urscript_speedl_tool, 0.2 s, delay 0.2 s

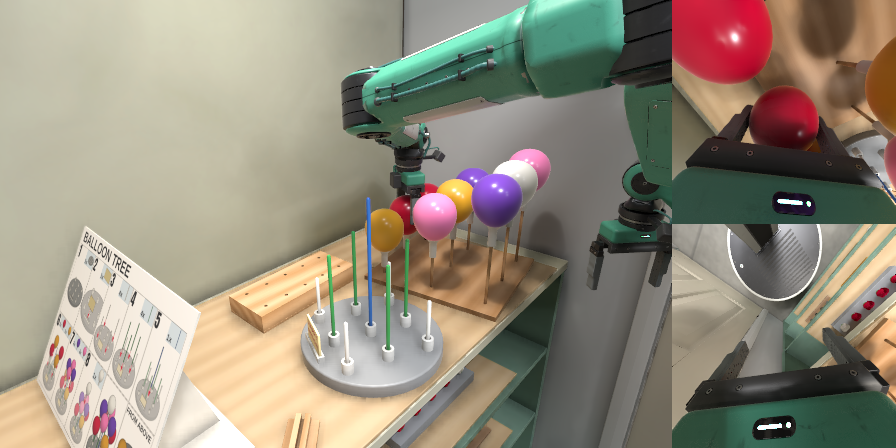R 536 447 709, 0 100 0, -100 0 -1, 110. L 170 423 1049, 0 100 0, 21 0 -98, 88. Base. Camera 569, -2 39 92, 100 5 0

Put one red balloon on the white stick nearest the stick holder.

speedl(in_tool([0.000, 0.000, 0.000, 0.00, 0.00, 0.00]), a=5) # right
rq_move(0) # right
speedl(in_tool([-0.001, -0.001, -0.019, 0.00, 0.00, 0.00]), a=5) # left
rq_move(64) # left
set_base([0.000, 0.000, 0.00])
